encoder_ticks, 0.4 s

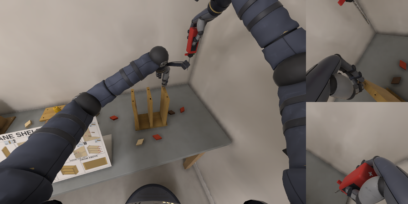R joints 101 28 -66 59 73 -84 15, 702 -198 483, 0 0 -100, 97 25 0, 34, tips 25 29 122, 23 79 125, 4 78 125, -12 65 120, -27 73 109. L joints 74 5 -61 81 39 -88 46, 619 -63 296, 0 0 -100, -96 27 0, 0, tips 14 -38 125, 24 -51 126, 6 -52 125, -10 -41 63, -22 -39 58. Torso joints 779. Base. Head 0 47. Camera 131 0 670, 68 0 -73, 0 -100 0
3195,2365,1301,2721,2876,1089,2219,34,25,29,122,23,79,125,4,78,125,-12,65,120,-27,73,109,2884,2105,1356,2965,2494,1046,2568,0,14,-38,125,24,-51,126,6,-52,125,-10,-41,63,-22,-39,58,779,0,0,2048,2048,2583

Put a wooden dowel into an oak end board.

3197,2365,1301,2723,2876,1088,2220,19,26,75,94,20,42,114,5,66,122,-12,65,120,-27,73,109,2879,2108,1355,2969,2491,1049,2570,0,15,-40,124,23,-49,125,6,-52,125,-10,-41,63,-21,-39,58,780,0,0,2048,2047,2583
